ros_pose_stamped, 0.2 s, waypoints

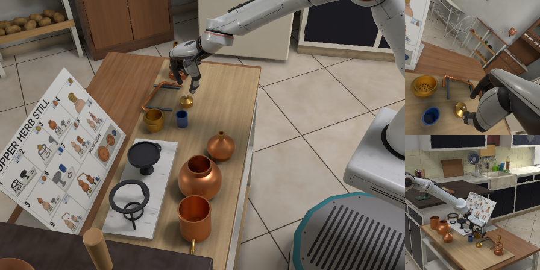R 765 128 865, 2 -1 -100, 98 -21 2, 23, tips 22 35 176, 22 98 178, 9 62 106, -14 57 94, -31 56 85. Camera 59 1012 1788, 41 -56 -72, -82 -56 -3
pose: {position: {x: 0.7652, y: 0.1277, z: 0.8653}, orientation: {x: 0.776, y: 0.630, z: 0.006, w: 0.011}}
gripper: {position: 0.0234}
thumb: {thumb_x: 0.0217, thumb_y: 0.0353, thumb_z: 0.1763}
index: {index_x: 0.0217, index_y: 0.0981, index_z: 0.1782}
middle: {middle_x: 0.0089, middle_y: 0.0619, middle_z: 0.1056}
ring: {ring_x: -0.0141, ring_y: 0.0569, ring_z: 0.0941}
little: {little_x: -0.0306, little_y: 0.0557, little_z: 0.0849}

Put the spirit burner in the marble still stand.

pose: {position: {x: 0.7652, y: 0.1277, z: 0.8533}, orientation: {x: 0.776, y: 0.630, z: 0.009, w: 0.012}}
gripper: {position: 0.0235}
thumb: {thumb_x: 0.0212, thumb_y: 0.0350, thumb_z: 0.1764}
index: {index_x: 0.0215, index_y: 0.0981, index_z: 0.1779}
middle: {middle_x: 0.0088, middle_y: 0.0618, middle_z: 0.1051}
ring: {ring_x: -0.0137, ring_y: 0.0567, ring_z: 0.0940}
little: {little_x: -0.0299, little_y: 0.0560, little_z: 0.0844}
